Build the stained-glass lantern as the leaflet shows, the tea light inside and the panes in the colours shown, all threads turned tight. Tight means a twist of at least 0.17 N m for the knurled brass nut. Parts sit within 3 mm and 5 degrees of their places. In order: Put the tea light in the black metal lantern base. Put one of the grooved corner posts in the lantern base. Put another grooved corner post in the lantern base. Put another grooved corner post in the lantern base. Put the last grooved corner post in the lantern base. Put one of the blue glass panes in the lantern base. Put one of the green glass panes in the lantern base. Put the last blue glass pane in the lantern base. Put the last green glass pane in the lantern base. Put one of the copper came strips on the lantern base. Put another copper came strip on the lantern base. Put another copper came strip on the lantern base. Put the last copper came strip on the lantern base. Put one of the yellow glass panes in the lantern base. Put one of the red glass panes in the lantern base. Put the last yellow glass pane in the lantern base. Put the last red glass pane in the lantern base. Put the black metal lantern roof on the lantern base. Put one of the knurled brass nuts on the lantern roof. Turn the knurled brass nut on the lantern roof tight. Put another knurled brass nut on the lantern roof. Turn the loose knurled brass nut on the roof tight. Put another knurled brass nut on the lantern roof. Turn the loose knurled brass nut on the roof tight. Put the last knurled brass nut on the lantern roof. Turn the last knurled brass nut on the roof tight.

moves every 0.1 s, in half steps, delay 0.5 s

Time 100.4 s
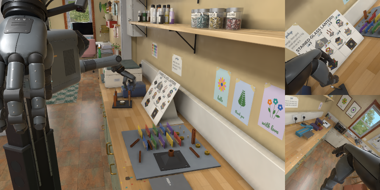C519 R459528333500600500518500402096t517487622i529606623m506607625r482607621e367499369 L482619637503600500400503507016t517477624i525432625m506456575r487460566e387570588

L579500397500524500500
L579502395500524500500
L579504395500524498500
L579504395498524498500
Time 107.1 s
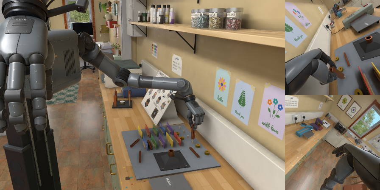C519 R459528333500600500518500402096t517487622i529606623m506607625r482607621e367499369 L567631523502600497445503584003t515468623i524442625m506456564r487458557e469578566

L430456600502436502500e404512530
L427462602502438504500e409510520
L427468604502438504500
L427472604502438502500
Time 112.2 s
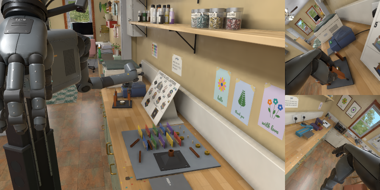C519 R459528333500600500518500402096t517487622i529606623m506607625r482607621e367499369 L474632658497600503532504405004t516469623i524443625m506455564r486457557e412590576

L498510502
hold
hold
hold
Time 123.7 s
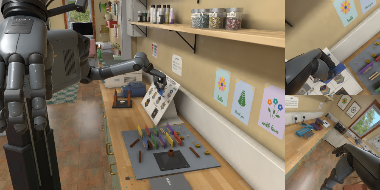C519 R459528333500600500518500402096t517487622i529606623m506607625r482607621e367499369 L526597589509600501402509485000t517460623i524446625m506447625r486458556e412578591

L443498615502504500500
L439510612502504500500
L435522610500504500500
L433532606500504500500
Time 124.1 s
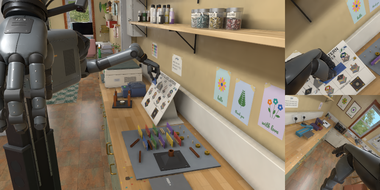C519 R459528333500600500518500402096t517487622i529606623m506607625r482607621e367499369 L516590614509600501401509488000t517460623i524446625m506447624r486458556e405571595

L432544600502504500500
L430556592502504500500
L429568582500506500500
L429578572
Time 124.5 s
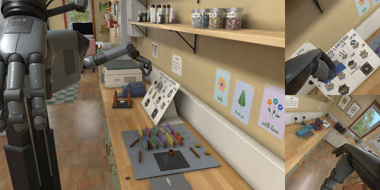C519 R459528333500600500518500402096t517487622i529606623m506607625r482607621e367499369 L503591639509600500401509492000t517460623i524446625m506447624r486458556e400568596

L434582558502504500500
L445576543502504500500
L458560529
L473540516
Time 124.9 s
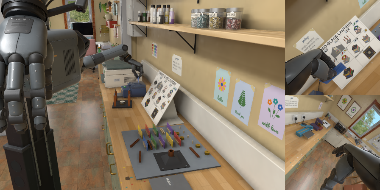C519 R459528333500600500518500402096t517487622i529606623m506607625r482607621e367499369 L488603658509600500401509496000t517460623i524446625m506447624r486458556e399567596

L486522507
hold
L500500500i499512495m500510495r500499500
hold
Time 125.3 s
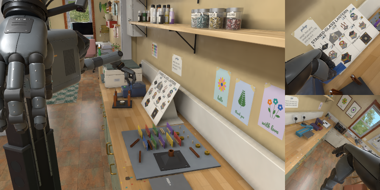C519 R459528333500600500518500402096t517487622i529606623m506607625r482607621e367499369 L476620668509600500400509498000t517460623i524446625m506447624r486458556e401568596

L500498500500502500500
hold
hold
L500500500
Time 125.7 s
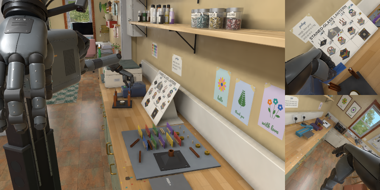C519 R459528333500600500518500402096t517487622i529606623m506607625r482607621e367499369 L474622669509600500400509498000t517460623i524446625m506447625r486457556e402569596

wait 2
L500508498504504500500
L500516498508508501500
L500520496510508501500
L500520498508506501500
L500518498
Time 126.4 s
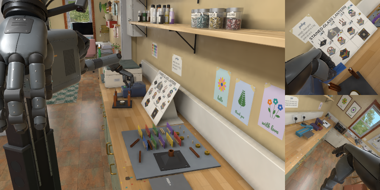C519 R459528333500600500518500402096t517487622i529606623m506607625r482607621e367499369 L474622669509600500400509499000t517460623i524446625m506447625r486457556e402568596

L500514500502502502500
L500508498
L500504496
L500504496
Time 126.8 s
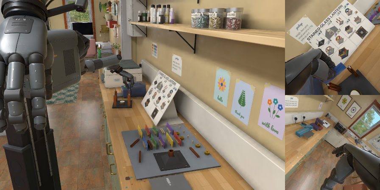C519 R459528333500600500518500402096t517487622i529606623m506607625r482607621e367499369 L474626669509599505400509504000t517460623i524446625m506447625r486457556e402570595

L500506500498498500500
L500508500496500498500
L500508502
L500504502498500500500
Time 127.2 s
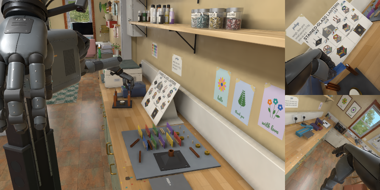C519 R459528333500600500518500402096t517487622i529606623m506607625r482607621e367499369 L475628668508599506400508506000t517460623i524446625m506447625r486457556e402571595

hold
hold
hold
hold
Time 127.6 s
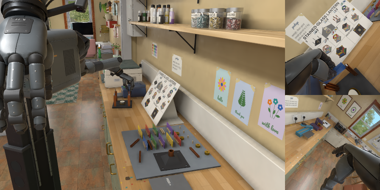C519 R459528333500600500518500402096t517487622i529606623m506607625r482607621e367499369 L474630668509599505401509506000t517460623i524446625m506447625r486457556e404571595

L500506502496500500500
L500514506494500500500
L500524506494500500500
L500534504496500500500
L500552502
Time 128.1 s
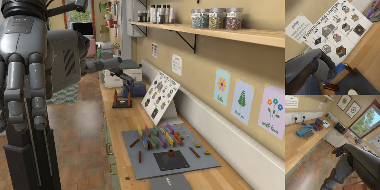C519 R459528333500600500518500402096t517487622i529606623m506607625r482607621e367499369 L474630668509600504400508505000t517460623i524446625m506447625r486457556e404571595

L500566500
L500560500
L500542502
L500528502
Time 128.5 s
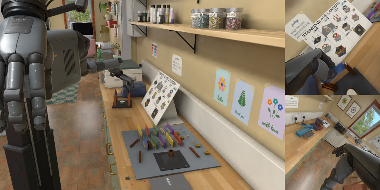C519 R459528333500600500518500402096t517487622i529606623m506607625r482607621e367499369 L474634669509600500401509505000t517460623i524446625m506447625r486457556e409570596

L500518502
hold
hold
hold
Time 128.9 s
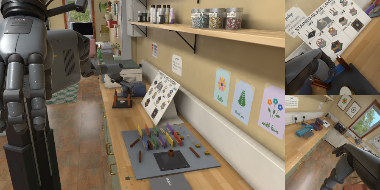C519 R459528333500600500518500402096t517487622i529606623m506607625r482607621e367499369 L475646669509600500401509505000t517460623i524446625m506447625r486457556e416571597

Lt503484494i499510496m500508497
Lt501494498i500503499m500503499
Lt500501500i500499500m500499500
Li500499500
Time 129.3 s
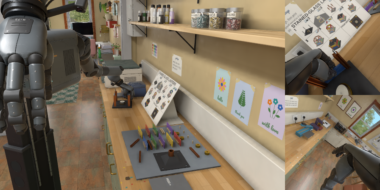C519 R459528333500600500518500402096t517487622i529606623m506607625r482607621e367499369 L475650669509600500401509505000t517460623i524446625m506447625r486457556e419571597

Lt500501500i500498500m500498500
L500502500t500502500i500498500m500498500
Lt499506500i501494500m500493500r500501502
Lt499508500i501493500m500492500r500501505
Lt500506500r500501505
Lt500503500i500498500r500501505
Lr500501505
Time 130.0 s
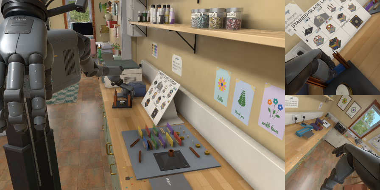C519 R459528333500600500518500402096t517487622i529606623m506607625r482607621e367499369 L474650669509600500401509505002t517462624i524443625m506445625r486457556e419571597

Lm500500499r500501504
Lr500501503
hold
hold
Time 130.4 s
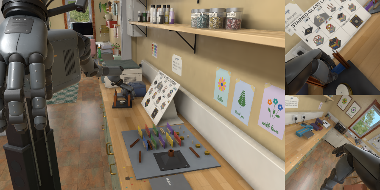C519 R459528333500600500518500402096t517487622i529606623m506607625r482607621e367499369 L474650669509600500401509505017t517470624i525436625m506437625r487458562e419571597

L500486500
L500470500
L498446500
L498424498
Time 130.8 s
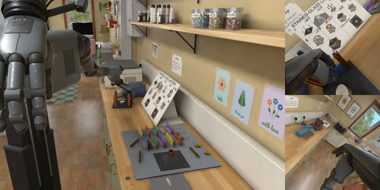C519 R459528333500600500518500402096t517487622i529606623m506607625r482607621e367499369 L474650669509600500401509505017t517470624i525437625m506437624r487460566e419571597

L500414496e448484503
L507414490498500500500t500501500i500499500m500499500
L524438469
L545464447
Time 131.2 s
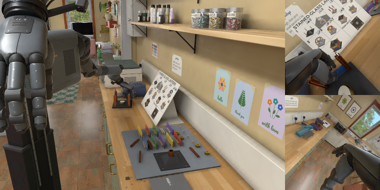C519 R459528333500600500518500402096t517487622i529606623m506607625r482607621e367499369 L474641669509600500401509505017t517470624i525437625m506437624r487460566e414571596

L563480422500498500500
L570486404500496500500
L571490392500496500500
L567492388500496500500
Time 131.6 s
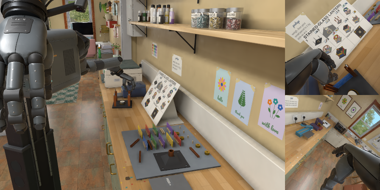C519 R458528333500600500518500402096t517487622i529606623m506607625r482607621e367498369 L476627666509600500400509505018t517471624i525436625m506436624r487460566e404569596

L563496386500496500500
L559500386498496500500
L555504383498494500500
L552506381500494500500
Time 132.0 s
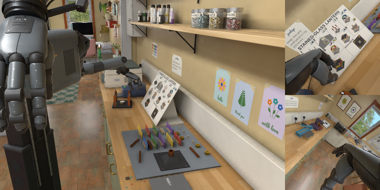C519 R459528333500600500518500402096t517487622i529606623m506607625r482607621e367498369 L491623647508600500400508502019t517471624i525436625m506436624r487460566e398574590

L546510379500494498500e511544449
L542514376500492498500
L538518376500492500500
L534520378500492500500
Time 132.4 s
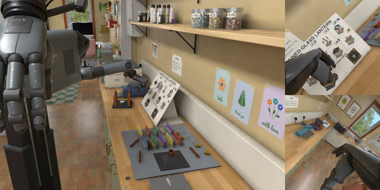C519 R459528333500600500518500402096t517487622i529606623m506607625r482607621e367498369 L503622623508600501400508498019t517471624i525436625m506436624r487460566e397580583

L528526380498492500500e512532439
L524532379498490500500e504516466
L518536379500490500500e501506484
L511542382500490500500e503506484
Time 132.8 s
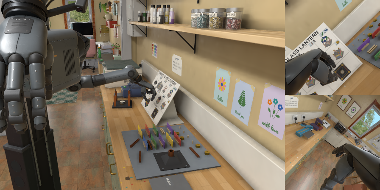C519 R459528333500600500518500402096t517487622i529606623m506607625r482607621e367499369 L513625596509600501401509493019t517471624i525436625m506436624r487460566e399589571

L507540396500490500500e505506484
L503536414500492500500e506506492
L502528442500494500500e508502503
L500518466e504502500
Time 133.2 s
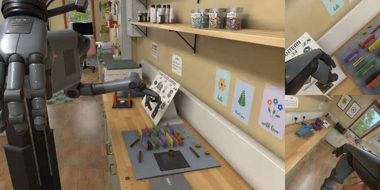C519 R459528333500600500518500402096t517487622i529606623m506607625r482607621e367499369 L518631570509600501401509486019t517471624i525436625m506436624r487460566e401594563

L499508484e502500498
hold
hold
hold
